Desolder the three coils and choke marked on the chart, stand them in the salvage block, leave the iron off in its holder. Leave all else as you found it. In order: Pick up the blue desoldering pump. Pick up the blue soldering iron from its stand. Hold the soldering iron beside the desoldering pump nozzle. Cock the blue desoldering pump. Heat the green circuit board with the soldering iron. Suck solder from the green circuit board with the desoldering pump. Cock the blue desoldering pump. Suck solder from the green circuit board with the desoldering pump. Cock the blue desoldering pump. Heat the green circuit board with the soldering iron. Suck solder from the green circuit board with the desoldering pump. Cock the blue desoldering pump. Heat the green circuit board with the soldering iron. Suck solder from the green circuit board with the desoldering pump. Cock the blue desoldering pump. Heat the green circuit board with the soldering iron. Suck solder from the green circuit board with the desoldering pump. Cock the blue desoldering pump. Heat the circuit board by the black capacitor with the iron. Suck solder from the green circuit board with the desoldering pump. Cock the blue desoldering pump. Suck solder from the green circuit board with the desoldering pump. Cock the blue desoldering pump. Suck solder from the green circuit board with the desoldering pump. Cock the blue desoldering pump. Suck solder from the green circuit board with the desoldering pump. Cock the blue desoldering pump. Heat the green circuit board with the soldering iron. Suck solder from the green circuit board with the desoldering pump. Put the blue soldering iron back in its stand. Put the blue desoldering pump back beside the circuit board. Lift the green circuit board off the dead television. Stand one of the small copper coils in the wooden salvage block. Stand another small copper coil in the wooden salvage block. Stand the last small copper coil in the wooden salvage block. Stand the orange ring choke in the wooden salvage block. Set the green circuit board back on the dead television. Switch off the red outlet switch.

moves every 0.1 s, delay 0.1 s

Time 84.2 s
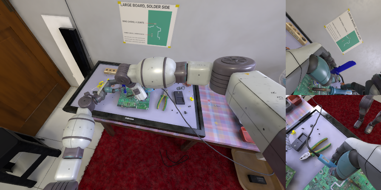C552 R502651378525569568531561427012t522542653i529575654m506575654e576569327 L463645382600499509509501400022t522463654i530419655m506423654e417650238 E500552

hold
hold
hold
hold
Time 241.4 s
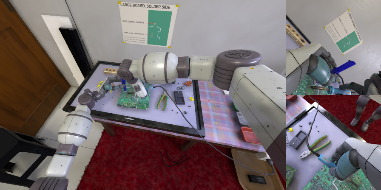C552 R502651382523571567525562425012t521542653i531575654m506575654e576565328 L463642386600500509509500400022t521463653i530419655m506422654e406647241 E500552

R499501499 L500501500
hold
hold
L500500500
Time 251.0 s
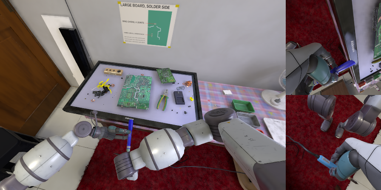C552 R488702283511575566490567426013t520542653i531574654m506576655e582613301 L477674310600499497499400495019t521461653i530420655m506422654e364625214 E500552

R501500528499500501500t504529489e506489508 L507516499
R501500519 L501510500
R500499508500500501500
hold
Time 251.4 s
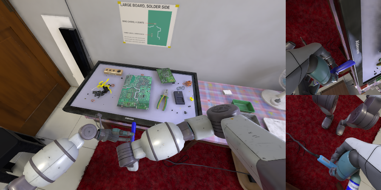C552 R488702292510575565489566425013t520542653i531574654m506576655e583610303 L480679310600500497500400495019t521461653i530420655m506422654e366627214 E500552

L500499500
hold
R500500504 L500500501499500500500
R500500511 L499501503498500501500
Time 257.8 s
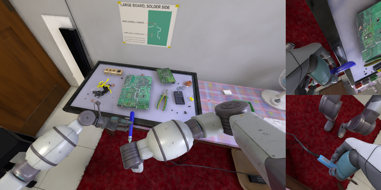C552 R498686290510575566493566425013t520542653i531574654m506576655e594601306 L476666325600501498501400495023t521463653i530418654m505422654e364625225 E500552

R530451514500498494500e521463513 L489474517520499500500
R530451513500497494500 L489475518521499500500
R529452515500497494500 L489475519521498500500
R527455519500497494500 L489475519520498500500
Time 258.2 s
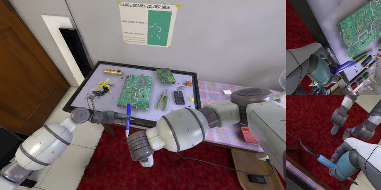C552 R510667294513575565501566425013t520542653i531574654m506576655e603586310 L472656332600502499502405468022t522463653i530418654m505422654e362623222 E500552

R522461526500498494500 L489475520520498500500
R515468534500498494500 L489477521520498500500
R508477544500498494500 L491480522520498500500
R502484552501498495500 L492483525520498500500
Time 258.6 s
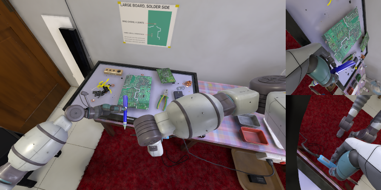C552 R517653303515574565507565424013t521542653i531574654m506576655e608576312 L468647339600503501503416446022t522463653i530418654m505422654e362623221 E500552

R499488557501499496500 L494486528521499500500
R497490558500498496500e491479512 L495488530521498500500
R497490559500498496500e489480512 L496492532520498500500
R497490558500498496500e486481512 L497494534520498500500
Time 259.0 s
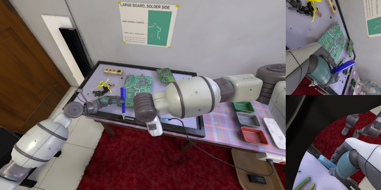C552 R518647328518573566514564424013t521542653i531575654m506576655e605565317 L465640352600503504505437422022t522463653i530418654m505422654e368628223 E500552

R497490557501498496500 L497494536520498500500
R497490558501497496500 L497495535520498500500
R497491557501497497500 L498495535520498500500
R497491557500498497500 L497495535520498500500
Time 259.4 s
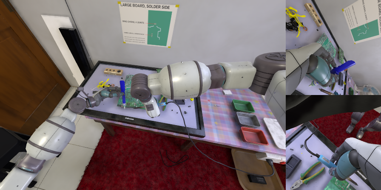C552 R517643351521572566520563425013t521542653i531575654m506575655e600560321 L464638366600502505506462408022t522463653i530418654m505422654e379636230 E500552

R494494553500498497500 L498494535521498500500
R490498548501498497500e474493512 L497496534520498500500
R484505536501498498500 L498499531518498500500
R480511526 L498503525515498501500
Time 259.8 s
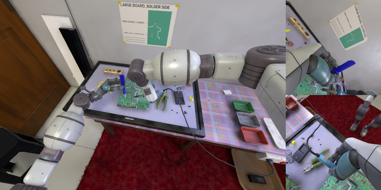C552 R514642372522572566524562425012t521542653i531575654m506575655e590557325 L463636380600500507507489401022t522463653i530418654m505422654e396643239 E500552

R477517518 L499511515510498500500
R477518515 L500517507504499500500
R484512509 L501514501
R493504503
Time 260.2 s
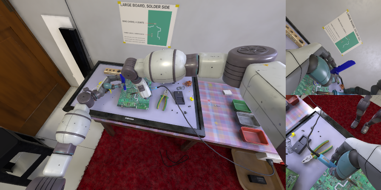C552 R506647379522572566524562425012t521542653i531575654m506575655e581561327 L463640386600500509509500400022t522463653i530418654m505422654e404646242 E500552

hold
R500499499
R500500500t502530488
hold
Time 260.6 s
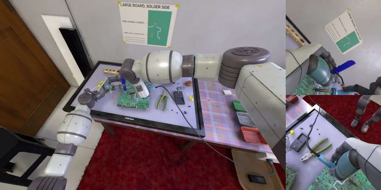C552 R504648380522571567524562426012t521542653i531575654m506575655e579562328 L463642386600500509509500400022t522463653i530418654m505422654e404646242 E500552

L499500500
hold
L499499499
hold
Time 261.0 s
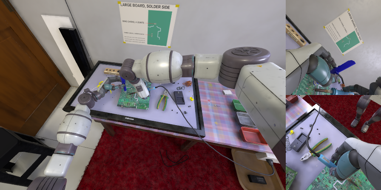C552 R504648380522571567524562426012t521542653i531575654m506575655e580562328 L463642386600500509509500400022t522463653i530418654m505422654e404646242 E500552

hold
hold
R496502504 L501500500
R492505507500499501500
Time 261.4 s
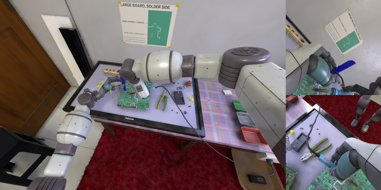C552 R504648380522571567524562426012t521542653i531575654m506575655e580562328 L463642386600500509509500400022t522463653i530418654m505422654e404646241 E500552

R492506507 L501501501
R496505503 L501502501
R499503501 L501501500500500501500
R500503500 L501501500
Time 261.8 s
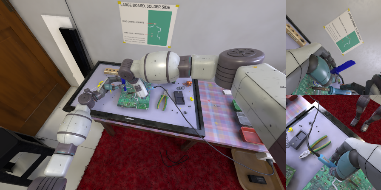C552 R502650382521572567524562426012t521542653i531575654m506575655e577563328 L463642386600500509509500400022t522463653i530418654m505422654e405646242 E500552

L501500500
R499501499 L501501500
hold
R500500499
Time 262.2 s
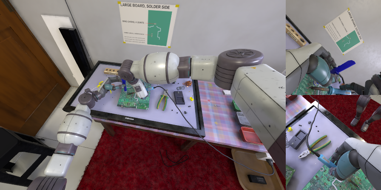C552 R502651382521571567524562426012t521542653i531575654m506575655e577564328 L463642386600501509509500400022t522463653i530418654m505422654e404646242 E500552

hold
hold
hold
hold
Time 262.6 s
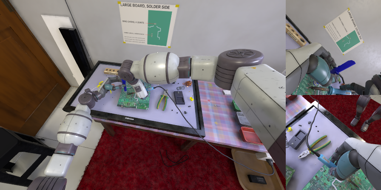C552 R502651382521571567524562426012t521542653i531575654m506575655e577564328 L463642386600501509509500400022t522463653i530418654m505422654e404646242 E500552

hold
Rt501529489 L501500500
hold
hold
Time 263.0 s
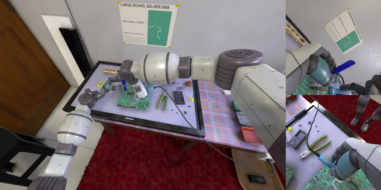C552 R502651382521571567524562426012t521542653i531575654m506575655e577564328 L464642386600501509509500400022t522463653i530418654m505422654e404646242 E500552

hold
hold
hold
hold
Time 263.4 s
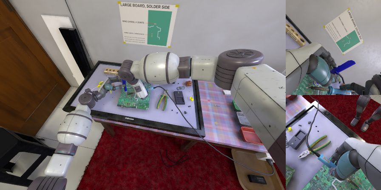C552 R502651382521571567524562426012t521542653i531575654m506575655e577564328 L464642386600501509509500400022t522463653i530418654m505422654e404646242 E500552

hold
Lt500496499
hold
hold
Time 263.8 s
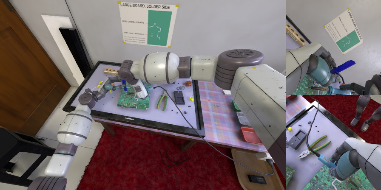C552 R502651382521571567524562426012t521542653i531575654m506575655e577564328 L464642386600501509509500400022t521463653i530418654m505422654e404646242 E500552

L500501500
hold
hold
hold
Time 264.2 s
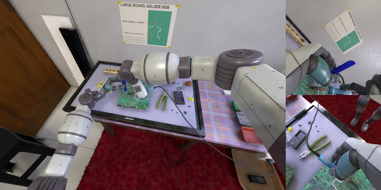C552 R502651382521571567524562426012t521542653i531575654m506575655e577564328 L464643386600501509509500400022t521463653i530418654m505422654e405646242 E500552

hold
hold
hold
hold
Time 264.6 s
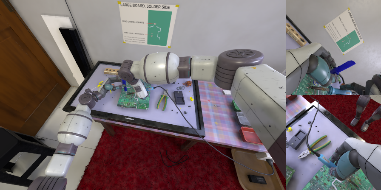C552 R502651382521571567524562426012t521542653i531575654m506575655e577564328 L464643386600501509509500400022t521463653i530418654m505422654e405646242 E500552

Rt500529488 L500501500
hold
hold
hold
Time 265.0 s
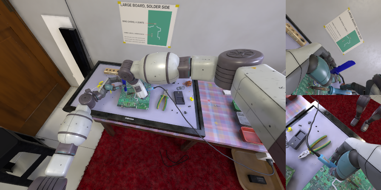C552 R502651382521571567524562426012t521542653i531575654m506575655e577564328 L464643386600501509509500400022t521463653i530418654m505422654e405646242 E500552

hold
hold
hold
hold
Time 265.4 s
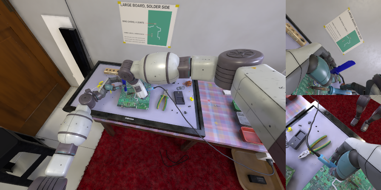C552 R502651382521571567524562426012t521542653i531575654m506575655e577564328 L464643386600501509509500400022t521463653i530418654m505422654e405646242 E500552

hold
L500501500
hold
hold
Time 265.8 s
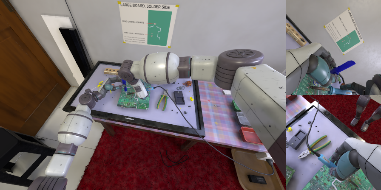C552 R502651382521571567524562426012t521542653i531575654m506575655e577564328 L464643386600501509509500400022t521463653i530418654m505422654e405646242 E500552

hold
R504498500 L499502499
R508497500 L499504499
R507497500 L499504499
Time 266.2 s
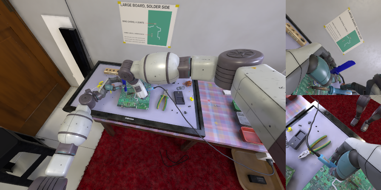C552 R502651382521571567524562426012t521542653i531575654m506575655e577564328 L464643386600501509509500400022t521463653i530418654m505422654e405646242 E500552

hold
hold
hold
R500500500
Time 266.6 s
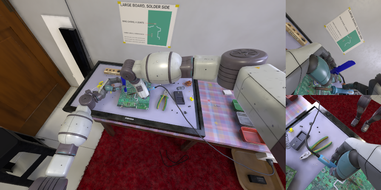C552 R504650382521571567524562426012t520542653i531575654m506575655e579563327 L463645385600501509509500400022t521463653i530418654m505422654e405646241 E500552

Lt501495499i500503500
Lt501490498i500506499m501503499
Lt502485496i500510498m501505499
Lm500505498
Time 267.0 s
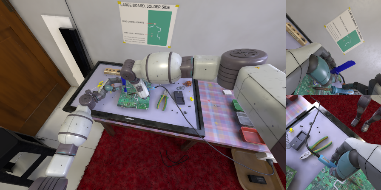C552 R504651382521571567524562426012t520542653i531575654m506575655e579563327 L463644386600501509509500400020t522461653i530419655m506422654e405646241 E500552

Lt501486496i500509498m500506498
hold
hold
R504495499 L500493500
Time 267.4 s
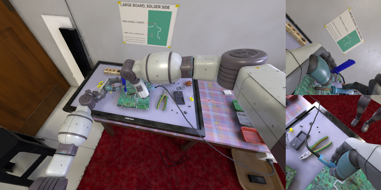C552 R504651382521571567524562426012t520542653i531575654m506575655e579563327 L463645386600501509509500400019t522461653i530420655m506422654e405646241 E500552

R507490498 L500486500
R510486497 L500480500e488495500
R509488497 L500482499
R506492498 L500488499
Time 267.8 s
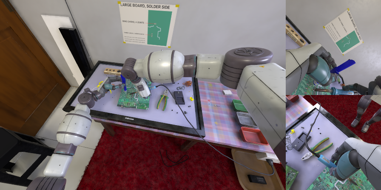C552 R507647381521571567524562426012t520542653i531575654m506575655e583561327 L463639386600501509509500400019t522461653i530420655m506422654e401645242 E500552

L500496500
hold
hold
hold
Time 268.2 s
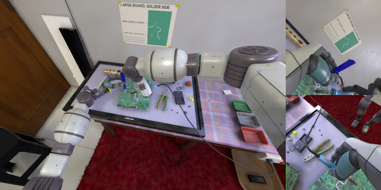C552 R508645381521571567524562426012t520542653i531575654m506575655e584560327 L463637386600501509509500400019t522461653i530420655m506422654e401645242 E500552

R514488489e518491496 L492495490499500500500
R527479478e534484492 L485491480497500500500
R527480465500501502500e540487488 L485492472492500500500
R516492456500502503500e531497488 L494498469486501500500
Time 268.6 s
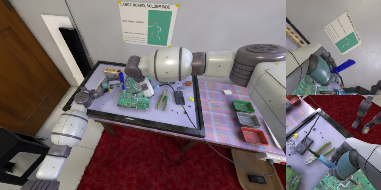C552 R513642376521571567525562426012t520542653i531575654m506576655e590557325 L460635382600501509509498400019t522461653i530420655m506422654e397644238 E500552

R506503450500502504500e523505489 L498503470483502500500
R501508447500503504500 L498505471482502499500
R499510445500503504500 L498505471482502499500
R500509445500503504500 L499503470482502500500
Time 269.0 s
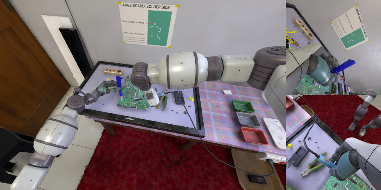C552 R517642355519572567518564426012t520542653i531574654m506576655e602560320 L458636368600502507508474404019t522461653i530420655m506422654e378635227 E500552

R500510444499503505500 L499504470482502500500
R500509445499503505500e512513490 L499504470482502500500
R499509445500502505500e510513491 L499505470481502500500
R499509446500502504500e508515491 L499504470481502500500
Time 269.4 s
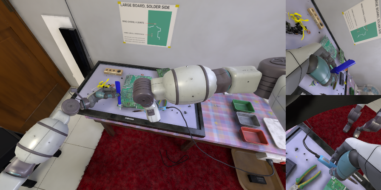C552 R517646333517573566511565425012t519542653i531574654m506576655e607565316 L458638356600503505506450413019t522461653i530420655m506422654e365625222 E500552

R500510444499503504500e507519490 L499505471482502499500
R500509446500503504500e505519491 L500505472482502499500
R499511446500503505500e503521491 L502508472482502500500
R496513449500503505500 L503510472482502500500
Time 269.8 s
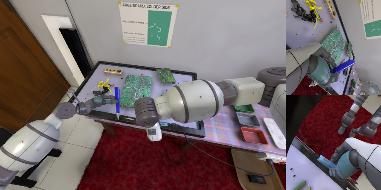C552 R516650311515573566505566425012t519542652i531574654m506576655e609573312 L458640344600503502504430429019t522461653i530420655m506422654e356617218 E500552

R490519456499502504500 L505514473482502500500
R483526464500502504500 L507517473482502499500
R476534472500502504500 L510521473482502499500
R471538477500502504500 L511524473482502500500
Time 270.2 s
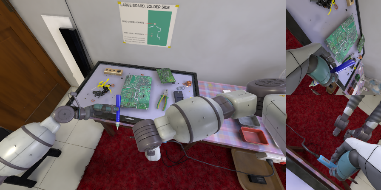C552 R511658294513574566498567425012t519542652i531574654m506576655e603586310 L460646333600502500502414449019t522461653i530420655m506422654e353613216 E500552

R469540479499502503500t503529489 L513526475482502500500
R469541480500502503500 L514527475482502500500
R469541480500501504500 L515528475481502500500
R470541481500501504500 L514528476482502500500
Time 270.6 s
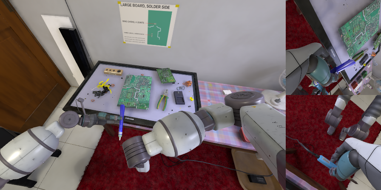C552 R499675286512575566493567426013t519542653i531574654m506576655e591601307 L465656323600501498501404472019t522461653i530420655m506422654e354614217 E500552

R474542485500501504500 L515528477483502500500
R480543490 L516528479485502500500
R487544495e487518490 L517525483489501500500
R492542501e490513492 L518523487494501500500
